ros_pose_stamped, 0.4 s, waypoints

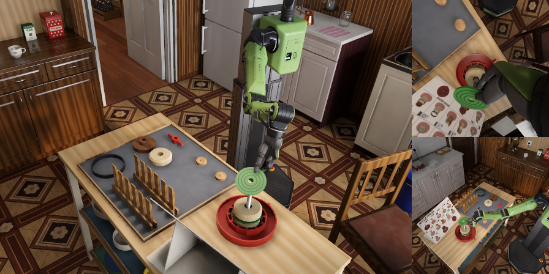R 634 -498 236, 47 -75 -47, -25 40 -88, 0, tips 15 37 124, 24 52 125, 5 53 124, -10 43 56. Base. Camera 1413 -1112 1093, -71 37 -59, 44 90 3
pose: {position: {x: 0.6340, y: -0.4984, z: 0.2364}, orientation: {x: -0.235, y: 0.825, z: -0.495, w: 0.142}}
gripper: {position: 0.0003}
thumb: {thumb_x: 0.0148, thumb_y: 0.0374, thumb_z: 0.1241}
index: {index_x: 0.0236, index_y: 0.0520, index_z: 0.1251}
middle: {middle_x: 0.0052, middle_y: 0.0532, middle_z: 0.1241}
ring: {ring_x: -0.0100, ring_y: 0.0433, ring_z: 0.0560}
base: {forward: 0.0000, left: 0.0000, turn_left: 0.000}

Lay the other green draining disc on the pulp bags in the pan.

pose: {position: {x: 0.6300, y: -0.4943, z: 0.2050}, orientation: {x: -0.244, y: 0.774, z: -0.551, w: 0.196}}
gripper: {position: 0.0000}
thumb: {thumb_x: 0.0190, thumb_y: 0.0647, thumb_z: 0.1115}
index: {index_x: 0.0200, index_y: 0.0397, index_z: 0.1194}
middle: {middle_x: 0.0050, middle_y: 0.0440, middle_z: 0.1192}
ring: {ring_x: -0.0100, ring_y: 0.0434, ring_z: 0.0560}
base: {forward: -0.0001, left: 0.0000, turn_left: 0.000}
